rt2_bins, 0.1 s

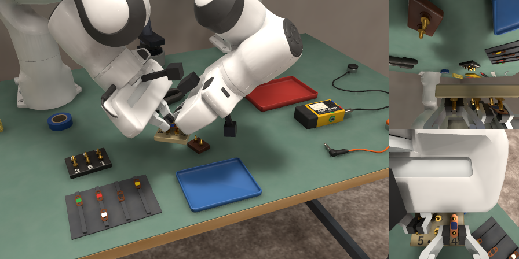R 549 -217 131, 47 47 -75, 70 -71 -1, 11. L 518 -169 119, -54 -54 -65, 71 -71 0, 5. Camera 1119 -486 529, -72 42 -56, 52 85 -2

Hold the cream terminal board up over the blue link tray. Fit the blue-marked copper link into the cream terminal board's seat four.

0 128 128 128 128 128 128 231 128 128 128 128 128 128 255
